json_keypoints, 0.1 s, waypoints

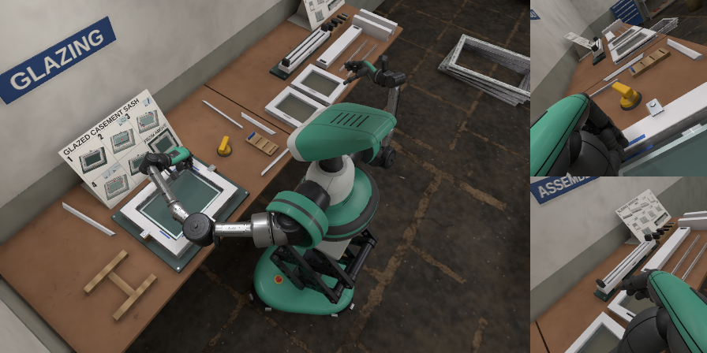R 253 -527 303, 78 35 -52, 41 -91 0, 96, tips 15 -12 123, 21 106 124, 4 106 125, -13 107 122, -28 104 102. L 584 141 95, -9 -27 -96, 1 96 -27, 0, tips 21 -45 81, 17 -48 125, 6 -44 74, -10 -41 66, -22 -39 60. Base. Camera -78 657 1263, 27 -47 -84, -82 -57 5
{"right": {"points": [159.9, -568.8, 365.5, 229.3, -473.9, 302.8, 277.2, -579.5, 303.1], "thumb": [14.9, -12.0, 123.1], "index": [21.1, 105.7, 124.2], "middle": [3.9, 106.3, 125.3], "ring": [-12.5, 106.7, 121.6], "little": [-28.1, 104.4, 102.2]}, "left": {"points": [595.0, 172.6, 210.2, 583.8, 150.3, 92.4, 583.7, 131.0, 97.7], "thumb": [21.0, -44.5, 80.7], "index": [17.1, -48.5, 124.7], "middle": [6.1, -43.8, 74.2], "ring": [-9.8, -40.5, 66.4], "little": [-21.9, -39.1, 59.5]}, "base": [0.0, 0.0, 0.000]}

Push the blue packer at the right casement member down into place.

{"right": {"points": [159.4, -569.1, 365.6, 228.8, -474.2, 303.0, 276.7, -579.9, 303.4]}, "left": {"points": [594.1, 171.7, 196.2, 583.0, 149.3, 78.4, 582.9, 130.0, 83.8], "thumb": [21.7, -43.7, 80.3], "index": [17.1, -48.1, 124.8], "middle": [6.1, -43.8, 74.1], "ring": [-9.6, -39.6, 66.4]}, "base": [0.2, 0.3, 0.000]}
